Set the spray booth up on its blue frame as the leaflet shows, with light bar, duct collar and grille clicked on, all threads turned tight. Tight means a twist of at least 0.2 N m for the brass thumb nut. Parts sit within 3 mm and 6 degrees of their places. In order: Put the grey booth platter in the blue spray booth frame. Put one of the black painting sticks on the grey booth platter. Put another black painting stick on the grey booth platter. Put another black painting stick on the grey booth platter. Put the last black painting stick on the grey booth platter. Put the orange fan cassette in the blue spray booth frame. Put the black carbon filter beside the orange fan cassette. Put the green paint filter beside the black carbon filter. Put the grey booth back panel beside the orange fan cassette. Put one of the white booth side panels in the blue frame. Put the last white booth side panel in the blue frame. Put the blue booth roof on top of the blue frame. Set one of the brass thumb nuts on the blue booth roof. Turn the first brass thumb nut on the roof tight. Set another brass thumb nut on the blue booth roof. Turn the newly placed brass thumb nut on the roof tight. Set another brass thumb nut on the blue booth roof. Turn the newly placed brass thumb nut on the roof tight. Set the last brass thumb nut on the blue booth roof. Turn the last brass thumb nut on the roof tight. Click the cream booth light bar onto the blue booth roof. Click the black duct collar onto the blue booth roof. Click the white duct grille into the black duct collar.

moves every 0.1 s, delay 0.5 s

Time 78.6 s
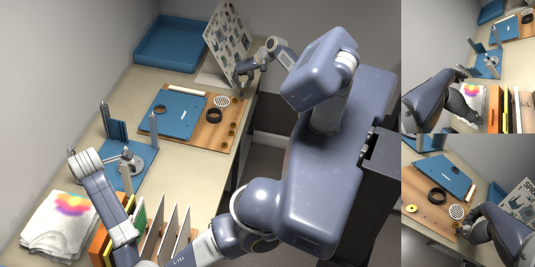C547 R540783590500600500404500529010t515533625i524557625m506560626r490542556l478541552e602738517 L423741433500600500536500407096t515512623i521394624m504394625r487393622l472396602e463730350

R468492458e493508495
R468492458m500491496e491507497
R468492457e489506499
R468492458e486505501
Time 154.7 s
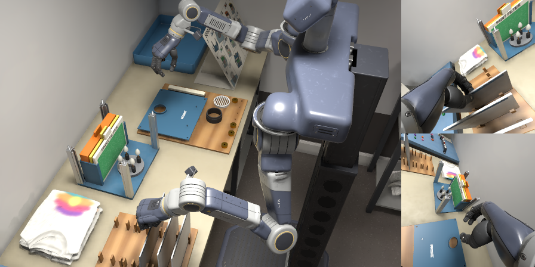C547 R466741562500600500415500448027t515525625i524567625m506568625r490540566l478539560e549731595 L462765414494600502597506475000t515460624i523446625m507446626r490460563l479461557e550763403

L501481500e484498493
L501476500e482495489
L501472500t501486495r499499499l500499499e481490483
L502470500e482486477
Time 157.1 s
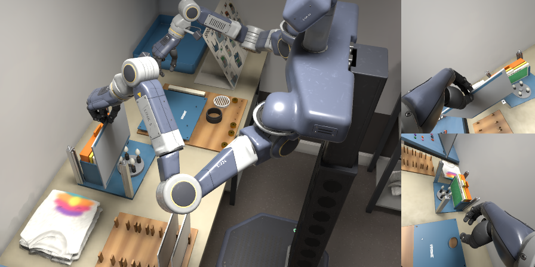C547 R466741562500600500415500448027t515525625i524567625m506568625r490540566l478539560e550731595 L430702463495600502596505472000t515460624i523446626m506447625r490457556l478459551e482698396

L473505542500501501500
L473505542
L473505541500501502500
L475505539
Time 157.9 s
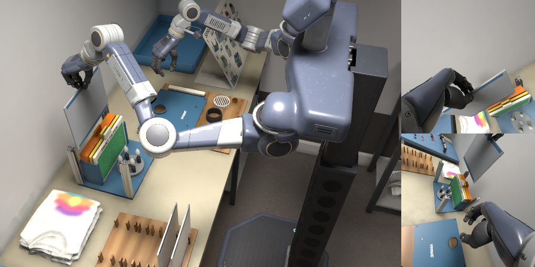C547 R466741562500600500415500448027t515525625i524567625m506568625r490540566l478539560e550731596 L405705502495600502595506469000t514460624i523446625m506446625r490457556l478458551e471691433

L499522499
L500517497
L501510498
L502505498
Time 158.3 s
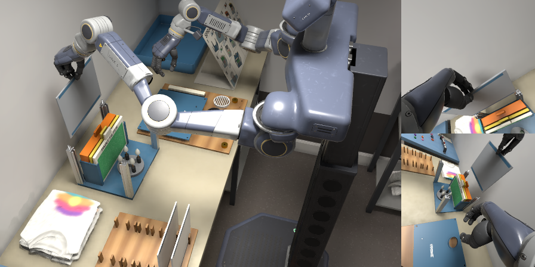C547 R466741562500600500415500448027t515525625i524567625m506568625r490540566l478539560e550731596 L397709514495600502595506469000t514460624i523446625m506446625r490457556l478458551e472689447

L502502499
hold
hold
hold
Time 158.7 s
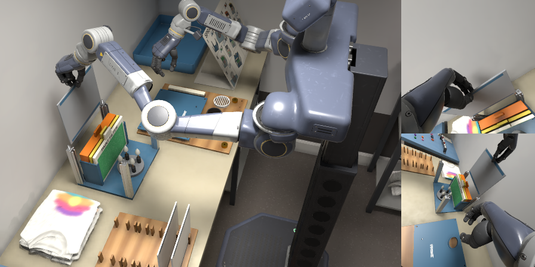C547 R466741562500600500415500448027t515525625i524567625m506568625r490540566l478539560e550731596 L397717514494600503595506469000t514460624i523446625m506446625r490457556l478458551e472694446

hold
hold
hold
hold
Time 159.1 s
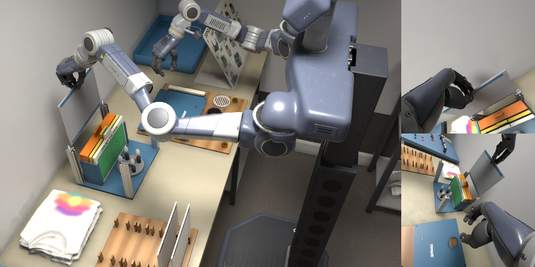C547 R466741562500600500415500448027t515525625i524567625m506568625r490540566l478539560e550731596 L397718514494600503595507469000t514460624i523446625m506446625r490457556l478458551e472695446

hold
L502498498500501501500
hold
L502499499500500501500
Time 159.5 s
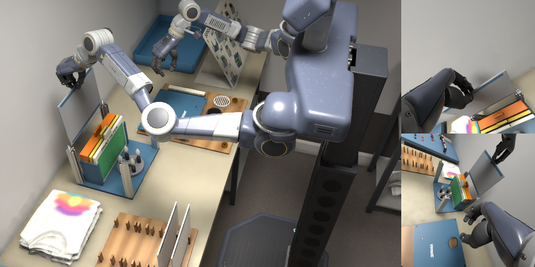C547 R466741562500600500415500448027t515525625i524567625m506568625r490540566l478539560e550731596 L397718514494600503595506469000t514460624i523446625m506446625r490457556l478458551e472695446

L502499500500500501500
L502498499500501501500
L502498499
hold
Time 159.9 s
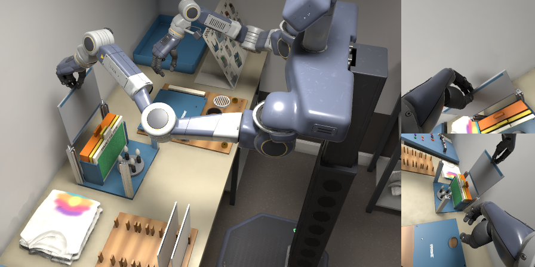C547 R466741562500600500415500448027t515525625i524567625m506568625r490540566l478539560e550731596 L397718514493600502594507468000t514460624i523446625m506446625r490457556l478458551e471695445

hold
hold
hold
hold
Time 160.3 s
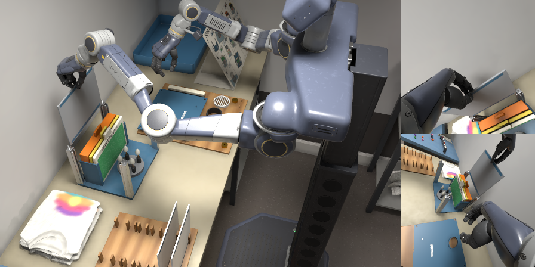C547 R466741562500600500415500448027t515525625i524567625m506568625r490540566l478539560e550731596 L397718514492600502594508467000t514460624i523446625m506446625r490457556l478458551e471695444

L501500499500499500500t500487495m500508496
L501501499
L501502500
L502503499e499498500
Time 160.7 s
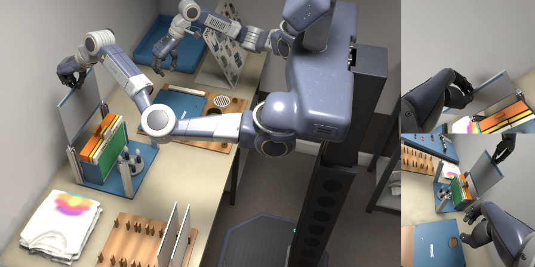C547 R466741562500600500415500448027t515525625i524567625m506568625r490540566l478539560e550731596 L397718514492600502594508467000t514460624i523446625m506446625r490457556l478458551e471695444

L502504499
L501504498
L501504499
L501504499
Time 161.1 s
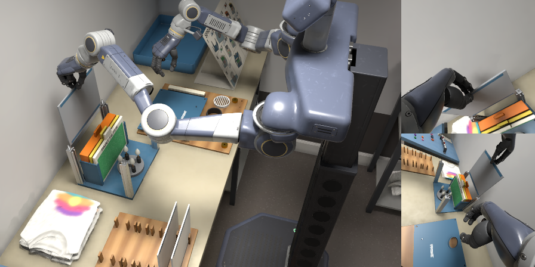C547 R466741562500600500415500448027t515525625i524567625m506568625r490540566l478539560e550731596 L397719514492600502594508468000t514461624i523446625m506446625r490457556l478458551e472696445

L502504499
L502504498
L501504498
L501503499
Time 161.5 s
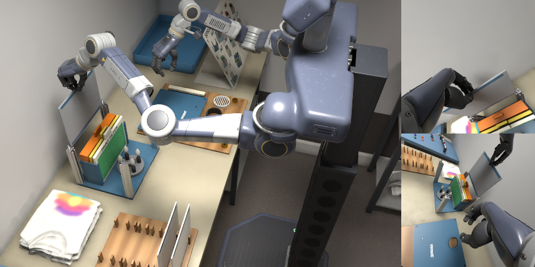C547 R466741562500600500415500448027t515525625i524567625m506568625r490540566l478539560e550731596 L397721514492600502594508468000t514461624i523446625m506446625r490457556l478458551e471696444

hold
L502499499
hold
hold
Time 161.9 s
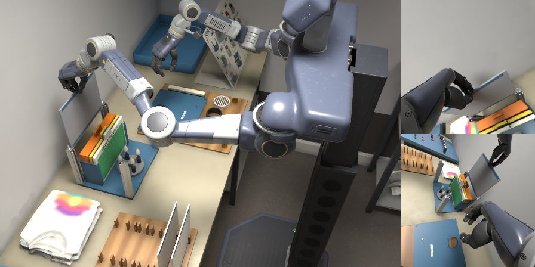C547 R466741562500600500415500448027t515525625i524567625m506568625r490540566l478539560e550731596 L397723514492600502594508468000t514461624i523446625m506446625r490457556l478458551e471698443

hold
L501506498
L501514499
L501522499
L502528499
L502530498
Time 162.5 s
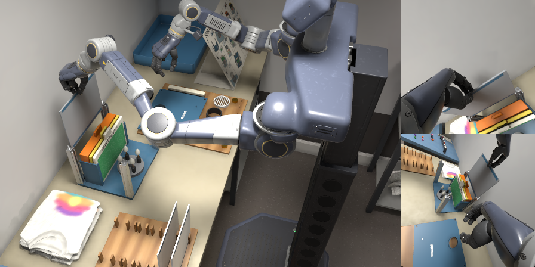C547 R466741562500600500415500448027t515525625i524567625m506568625r490540566l478539560e550731596 L397724514492600502594508468000t514461624i523446625m506446625r490457556l478458551e471698443

L501530499
L501530499
L502530499e502512500
L502530499
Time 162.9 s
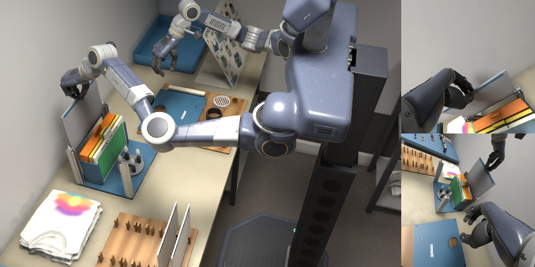C547 R466741562500600500415500448027t515525625i524567625m506568625r490540566l478539560e550731596 L397733514492600502594508468000t514461624i523446625m506446625r490457556l478458551e472704442

L501529499
L501528499
L502525499
L502518499500499500500
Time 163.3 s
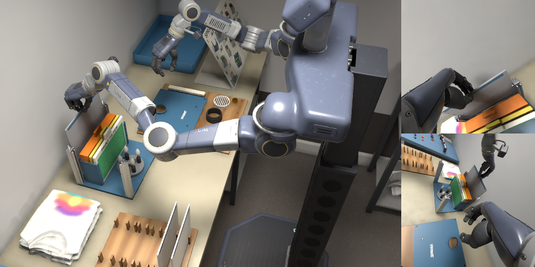C547 R466741562500600500415500448027t515525625i524567625m506568625r490540566l478539560e550731596 L397747514492600502594508468000t514461624i523446625m506446625r490457556l478458551e473711441

L501511499
L502506499
L502503499
hold
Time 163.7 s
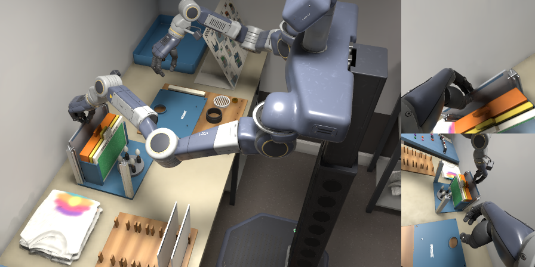C547 R466741562500600500415500448027t515525625i524567625m506568625r490540566l478539560e550731596 L397760514492600502594508468000t514461624i523446625m506446625r490457556l478458551e474717441

hold
hold
Lt500494498i500503499m500504498
Lt500501500i500501500m500501500
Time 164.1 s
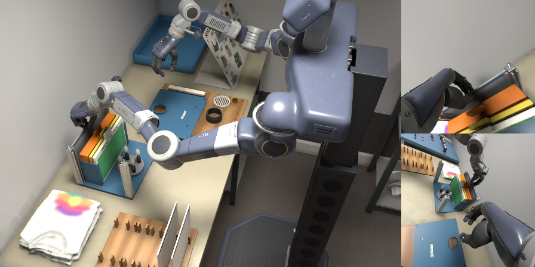C547 R466741562500600500415500448027t515525625i524567625m506568625r490540566l478539560e550731596 L397764514492600502595508469000t514460624i523446625m506446625r490457556l478458551e475718442

Lt500501500i500498500m500498500
Lt500502500i499497500m500497500
Lt500503500i500496500m500496500
Lt500507500i500493500m500492500r500501502l500501501
Lt501506500r500500504l501502505
L501500499r500501503l500501503
Lm500499500r500502506l501501505
Li501499500r500502505l501501504
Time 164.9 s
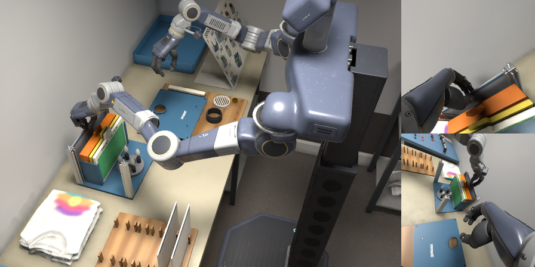C547 R466741562500600500415500448027t515525625i524567625m506568625r490540566l478539560e550731596 L397764514492600502595508469005t514463624i523443625m506443626r490457556l478458551e475718442

Lr500501505
Lr500500502l500500502
Lr500500502l500500501
hold
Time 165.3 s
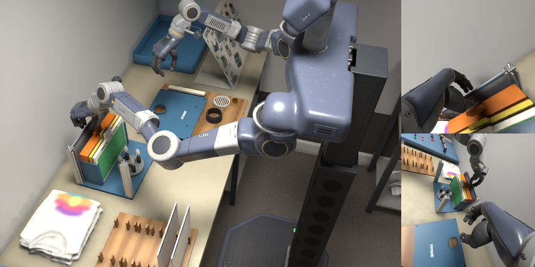C547 R466741562500600500415500448027t515525625i524567625m506568625r490540566l478539560e550731596 L397764514492600502595508469017t515469624i523437625m506436626r490459561l478460555e475718442

hold
L501492499
L501485498
L504478498
L508476498e497490495
L512481497e497492492
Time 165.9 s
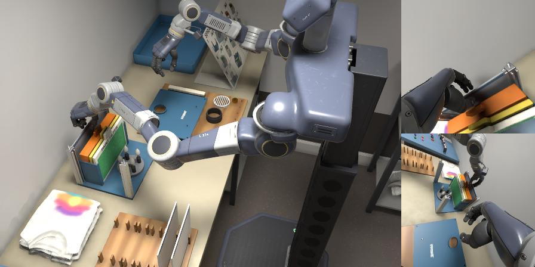C547 R466741562500600500415500448027t515525625i524567625m506568625r490540566l478539560e550731596 L397764514492600502595508469018t515469624i524437625m506436626r490460566l479461559e475718442

L514489496
L513495497
L510498497
L507499498
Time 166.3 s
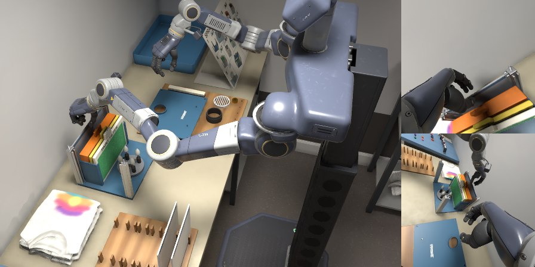C547 R466741562500600500415500448027t515525625i524567625m506568625r490540566l478539560e550731596 L398757514492600502595508469018t515469624i524437625m506437626r490460566l479461559e474715440

L505500498
hold
hold
hold
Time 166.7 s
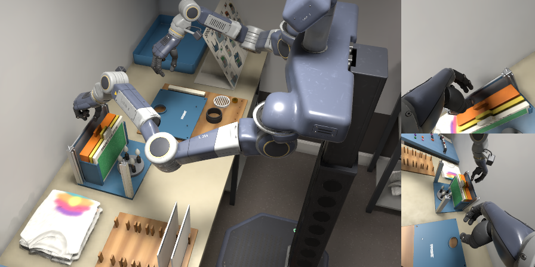C547 R466741562500600500415500448027t515525625i524567625m506568625r490540566l478539560e550731596 L403753513492600502595508469018t515469624i524437625m506437626r490460566l479461559e474715436

B501496502
B504486509
B508471518
L501499504 B512459526
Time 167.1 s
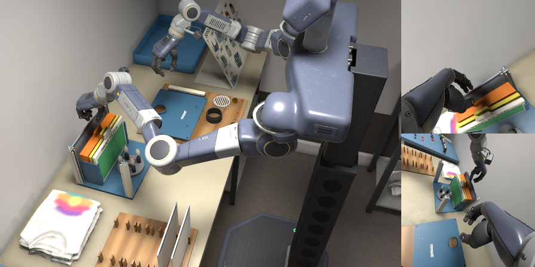C547 R466741562500600500415500448027t515525625i524567625m506568625r490540566l478539560e550731596 L404753512492600502595508469018t515469624i524437625m506437626r490460566l479461559e474716435

B515451530
B515450531
B514454529
B511463524
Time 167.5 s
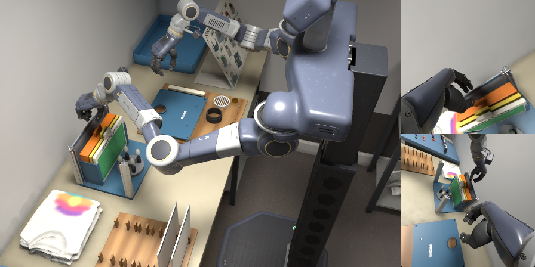C547 R464740563500600501416500445027t515525625i524567625m506568625r490540566l478539560e546731601 L403753512492600503596508472018t515469624i524437625m506437626r490460566l479461559e475716439

B507475516
hold
hold
hold
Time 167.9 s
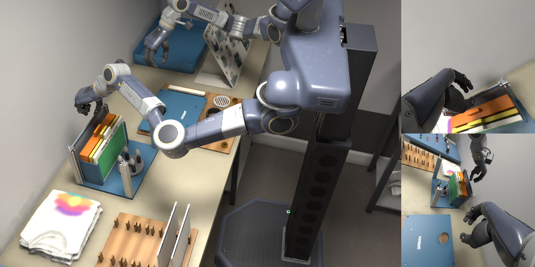C547 R456742578500600499422500438027t515525625i524567625m506568625r490540566l478539560e535731620 L401753521492600501598508480018t515469624i524437625m506437626r490460566l479461559e479716452

hold
hold
hold
hold
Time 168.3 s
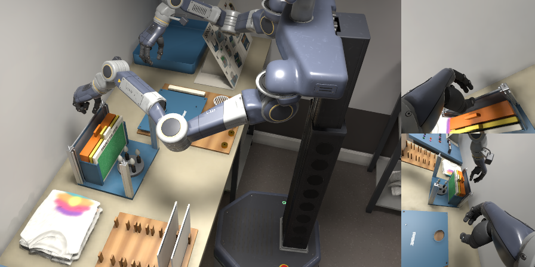C547 R454741579500600500423500436027t515525625i524567625m506568625r490540566l478539560e531731625 L400753522492600501598508483018t515469624i524437625m506437626r490460566l479461559e480716455

hold
hold
hold
L505499493t500501500i500499500m500499499
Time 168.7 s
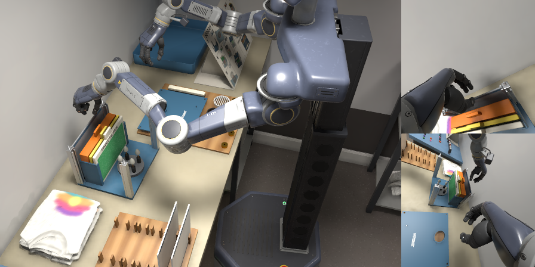C547 R454741579500600500423500436027t515525625i524567625m506568625r490540566l478539560e531731625 L400753521492600501598508483018t515469624i524437625m506437626r490460566l479461559e480716455

L511499486
L517498476500501500500t500501500m500499500
L522497467
L527497460
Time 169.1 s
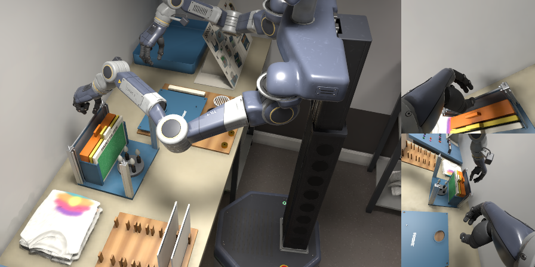C547 R454741579500600500423500436027t515525625i524567625m506568625r490540566l478539560e531731625 L400753521492600501598508483018t515469624i524437625m506437626r490460566l479461559e480716455

L529497456500501499500e521510459
L530497455e524508459
L530498456500501499500e527509462
L530498457500501499500
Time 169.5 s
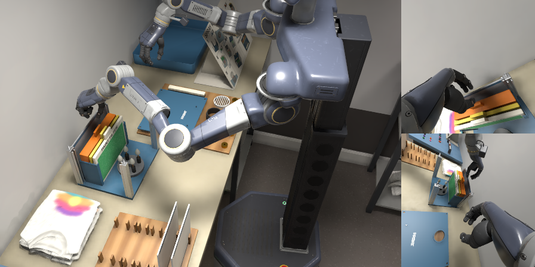C547 R454741579500600500423500436027t515525625i524567625m506568625r490540566l478539560e531731625 L406752512492600501598508482020t515470624i524436625m506435625r490460566l479461559e484720444

L530497456500502499500
L530497456
L530497456e536506473
L530497456499501498500e538504475
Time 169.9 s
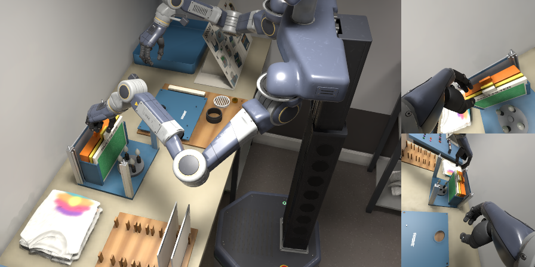C547 R454741579500600500423500436027t515525625i524567625m506568625r490540566l478539560e531731625 L419751492492600501598508481020t515470624i524436625m506435625r490460566l479461559e495725426

L530497456e540505478
L530497456500501499500e542506482
L530498456e544506485
L529497457500502499500e543504488
